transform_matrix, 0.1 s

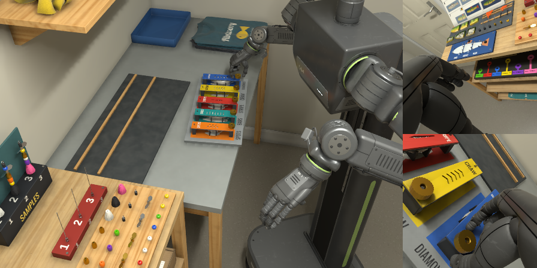R 143 -538 884, -2 1 -100, 99 -15 -2, 21, tips 12 16 104, 13 62 105, 6 36 58, -8 33 51, -18 33 47. L 379 389 1194, 0 0 -100, -99 -17 0, 81, tips 13 10 103, 18 -89 104, 3 -90 105, -11 -90 102, -24 -88 86. Base. Camera 699 927 1963, -19 -72 -67, -96 27 -2
right matrix: 0.149 0.989 -0.018 0.143 0.989 -0.149 0.009 -0.538 0.006 -0.020 -1.000 0.884; gripper: 0.021; thumb: 0.012 0.016 0.104; index: 0.013 0.062 0.105; middle: 0.006 0.036 0.058; ring: -0.008 0.033 0.051; little: -0.018 0.033 0.047
left matrix: 0.171 -0.985 -0.001 0.379 -0.985 -0.171 0.002 0.389 -0.002 0.000 -1.000 1.194; gripper: 0.081; thumb: 0.013 0.010 0.103; index: 0.018 -0.089 0.104; middle: 0.003 -0.090 0.105; ring: -0.011 -0.090 0.102; little: -0.024 -0.088 0.086
base: 0.000 0.000 0.000

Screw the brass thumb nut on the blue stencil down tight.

right matrix: -0.398 0.917 -0.007 0.146 0.917 0.398 0.008 -0.538 0.010 -0.003 -1.000 0.886; gripper: 0.022; thumb: 0.012 0.015 0.104; index: 0.013 0.063 0.105; middle: 0.006 0.036 0.062; ring: -0.009 0.033 0.053; little: -0.018 0.033 0.050
left matrix: 0.171 -0.985 -0.001 0.379 -0.985 -0.171 0.003 0.390 -0.003 0.001 -1.000 1.194
